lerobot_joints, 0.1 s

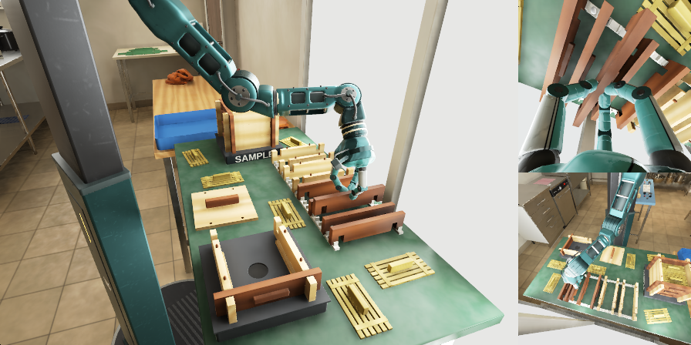R joints 47 35 58 -37 -80 -109, 384 -415 92, 0 2 -100, 43 90 2, 8, tips 0 -20 152, 7 4 149, -7 4 149. Torso joints 811. Base. Camera -263 -769 562, 58 64 -50, 73 -68 -2
{"j1.pos": 46.8, "j2.pos": 34.8, "j3.pos": 58.4, "j4.pos": -36.8, "j5.pos": -79.6, "j6.pos": -108.6, "grip.pos": 5, "thumb_x.pos": 0.0, "thumb_y.pos": -20.4, "thumb_z.pos": 151.8, "index_x.pos": 7.1, "index_y.pos": 4.1, "index_z.pos": 148.9, "middle_x.pos": -7.1, "middle_y.pos": 4.1, "middle_z.pos": 148.6, "t1.pos": 811.1, "forward.pos": 0.0, "left.pos": 0.0, "turn_left.pos": 0.0}

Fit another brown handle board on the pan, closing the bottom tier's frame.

{"j1.pos": 50.2, "j2.pos": 28.8, "j3.pos": 76.6, "j4.pos": -34.3, "j5.pos": -88.2, "j6.pos": -120.1, "grip.pos": 0, "thumb_x.pos": 0.0, "thumb_y.pos": 6.8, "thumb_z.pos": 135.1, "index_x.pos": -7.7, "index_y.pos": -4.8, "index_z.pos": 138.2, "middle_x.pos": 7.7, "middle_y.pos": -3.8, "middle_z.pos": 138.0, "t1.pos": 811.1, "forward.pos": -0.2, "left.pos": 0.0, "turn_left.pos": 0.0}
